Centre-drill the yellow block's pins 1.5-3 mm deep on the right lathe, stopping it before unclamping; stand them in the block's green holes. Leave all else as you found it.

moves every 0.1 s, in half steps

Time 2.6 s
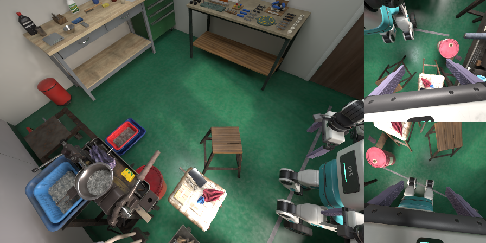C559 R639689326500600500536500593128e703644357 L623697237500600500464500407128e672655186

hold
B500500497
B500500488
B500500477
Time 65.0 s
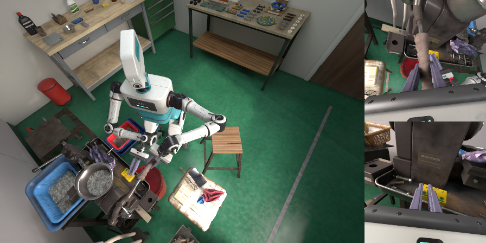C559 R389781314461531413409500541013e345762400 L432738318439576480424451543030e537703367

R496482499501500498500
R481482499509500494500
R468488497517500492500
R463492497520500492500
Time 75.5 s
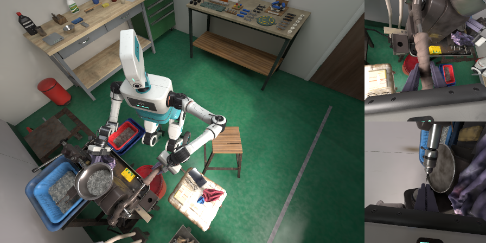C559 R346739306470541414527590533001e342769407 L444738310436576494434450556030e538705367

L516502487
hold
L501500498
hold
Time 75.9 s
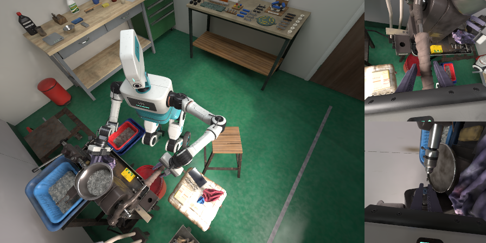C559 R346739306470540414527591533013e342768407 L447738308436577494435450558050e538706366

hold
hold
hold
R507498512500500500517e493500503 L512488501503496499520
R507488524500500500533 L523474501504490501500
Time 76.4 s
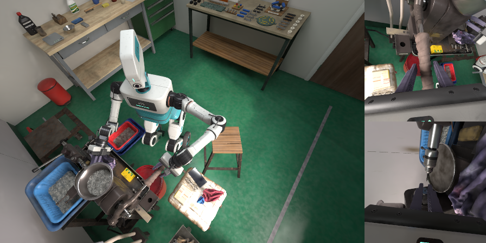C559 R346739306469540414527590533013e342768407 L447738308436577494435450557050e538705367

R499462533 L534456504507486500500
R488440535500498500500 L542448499510482500488
R470430533501494503500 L544460472512476501500
R453430526498492506500e458466491 L538480444513472502500
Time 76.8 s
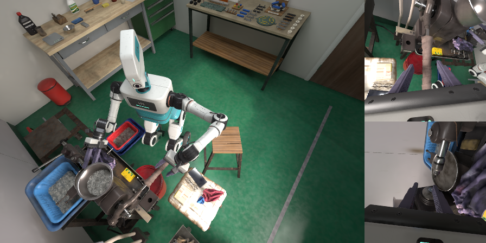C559 R344727314471540413525591533046e339764404 L456728306437577490427446542070e539704369

R433442520496486509500 L523504431514470500500
R419456515495480514500 L510526429514470500500
R410466511496476517500 L492550437516468501500e477496477
R404472509496474517500 L481568450517468500500
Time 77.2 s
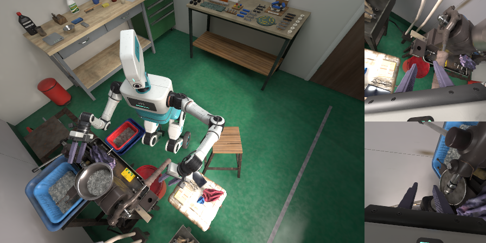C559 R327716318480535408511594533046e326760410 L459733291439578485421441517050e534702364

R401474510493472517500 L475576459514468500500
R404474509493472517500 L473580462514466500500
R406474511495474518500 L472580464514466500500
R404472512495474518500 L472580464514468500500
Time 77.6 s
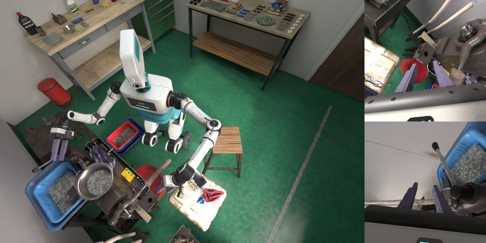C559 R305710320496529404492595530046e313756420 L453750282443580480420441489050e530705359

R406474511493474517500 L473576465516468501500
R408478507493472517500 L474572468516468501490
R413494499495472518500 L479566471514468500500
R421510487494474520500 L480558476514468500500
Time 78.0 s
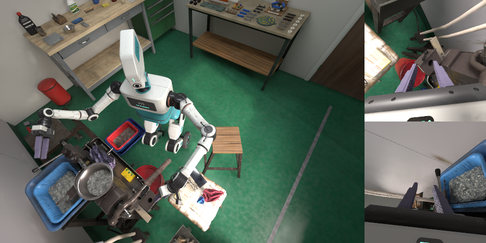C559 R284706321513525404474594521046e305747424 L447767275448583477426444463041e522709353

R434534469494474520500 L481546482516466501500
R447548457495476518500 L485540487514468500490e472496484
R473544455497484512500 L483534489512476501500
R496530456498492506500 L483532489507484500500
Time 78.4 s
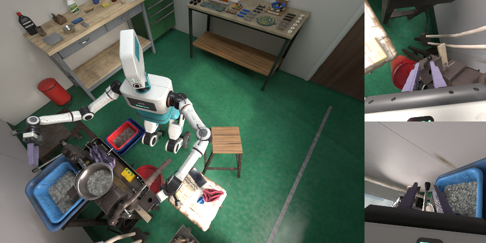C559 R273714314528523407460591511046e304737418 L443776271453585475438448441030e516709350

R508520457 L486530493503492499500
R509512462 L490522493
R508508474 L495510497500500500500
R504506483 L497502501
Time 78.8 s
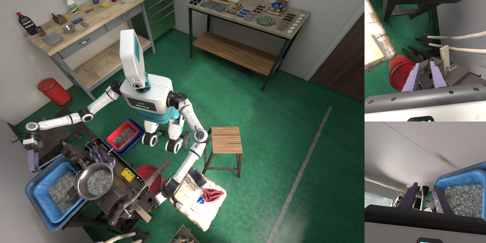C559 R274717306529523407459591510046e306734413 L441781270454585475440450438030e513711348

R501504491
hold
hold
R502500501500500500460
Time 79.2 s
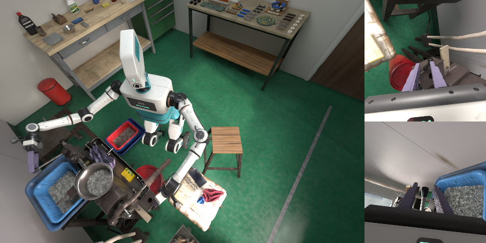C559 R275717305528523407459591510046e306733413 L440781270454585475440450438030e513711348

R500500500500500500460
R500500500500500500460
hold
R500500500500500500460
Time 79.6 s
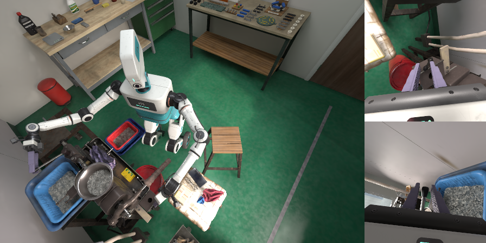C559 R275717305528523407459590510023e306734413 L440781270454585475440449438030e513711348

R500500500500500500477
hold
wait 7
L495494494500500500495
L490486486
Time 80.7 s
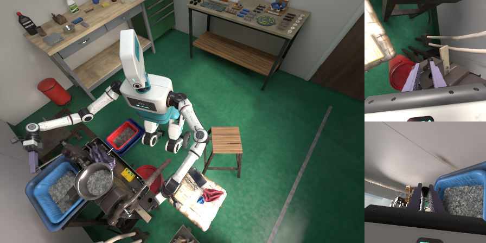C559 R275717305528524407459590510020e306734413 L440780270454585475440449438030e512711348

L486482481
L481482478
L476482471
R498498503 L475490473
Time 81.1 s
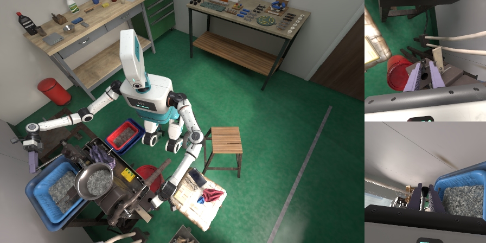C559 R275717305528524407459590510020e306734413 L437777266454586476439450438026e506711346

R483498522507506497500 L478498475
R461500546513512495500 L479498474
R452500574518514491500 L483498479
R451500593519518486500 L489502488
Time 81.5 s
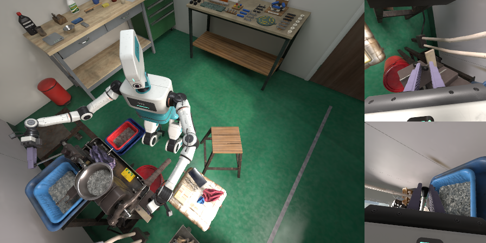C559 R267717314521531407463590522021e303734418 L432776260454585476439450438026e497712343

R463498603520520482500 L495502494
R478498606516518480500
R496498606513518477500
R510498606510518475500
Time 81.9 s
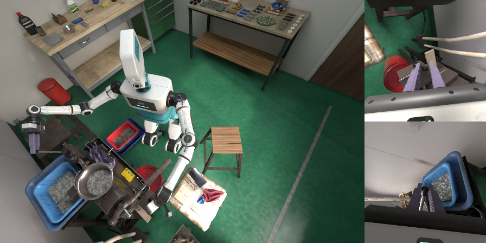C559 R261718334513540409478590537021e298740433 L432776260455586476439451438026e496712343

R525496602507518476500 L495502494
R538496596504518473500
R552496591499518473500
R565494583495518475500
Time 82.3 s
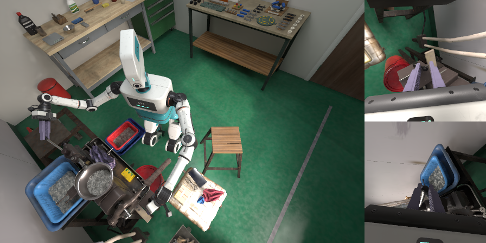C559 R268718359505543410504590543021e299750447 L432776260455586476439451438027e495712343

R576494574493516476500e534562518
R581494562490516476500e535558519
R574494544489514480500e530546530
R563494528489510485500e528538519
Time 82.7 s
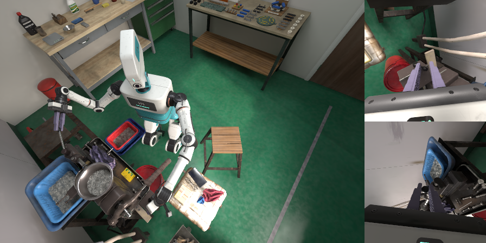C559 R282718372499538408523590537021e306763453 L432776260455586476439451438026e495712343

R544492518490506490500
R526492508493504495500
R517492504495502497500
R517492504495502497500
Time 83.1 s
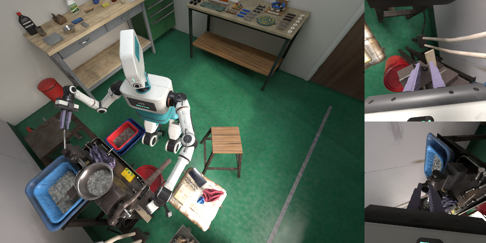C559 R291718375497534406531590531021e309767454 L432776260455586476439451438027e495712343

R518492505494502498500
R521492505494502498500
R521494505494502498500
R524494504494500498500
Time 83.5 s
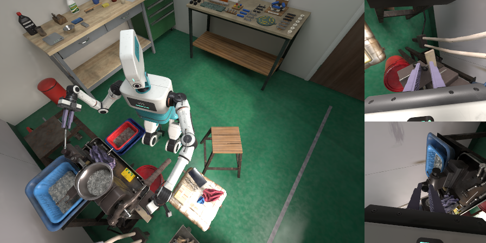C559 R294717376494531405534590527021e311769453 L432776260455586476439451438027e495712343

R522494503496500499500
R521496502496502499500
R516496501
R512496501
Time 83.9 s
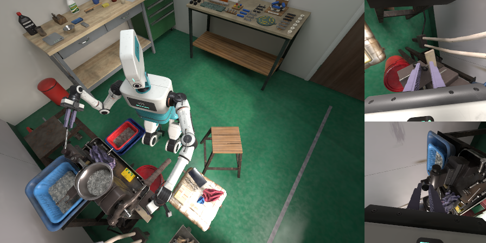C559 R298717377492529405536590524021e313771453 L432776260455586476439451438027e495712343

hold
R506498499
hold
hold
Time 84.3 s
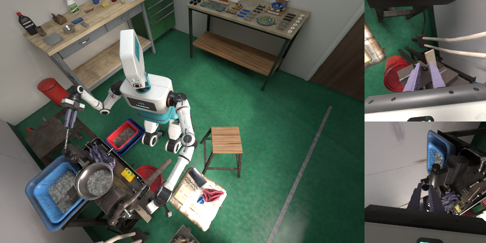C559 R298717377493529405536590524021e313771453 L432776260455586476439451438027e495712343

hold
R489498498501496503500
R476498496504494505500
R462498491507494507500
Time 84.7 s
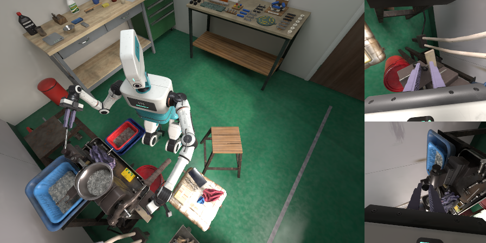C559 R297717377495529405535590526021e312770453 L432776260455586476439451438026e495712343

R451498486509492508500 L496502495
R436498476508488513500 L499502497
R424498465510486517500 L502500504
R420498450510484521500 L511500512
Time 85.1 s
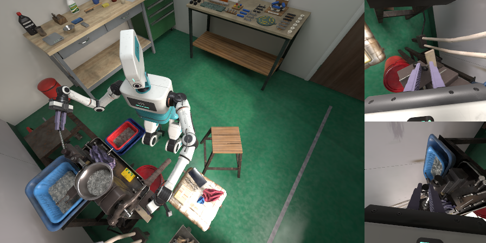C559 R282717372502538407523590537021e304760454 L432776260454586476439450438025e497712343

R424498438507482524500 L520500521
R431498427505482525500 L522502525
R440498418502484526500 L524508526
R451496408498484528500e486452442 L524516526
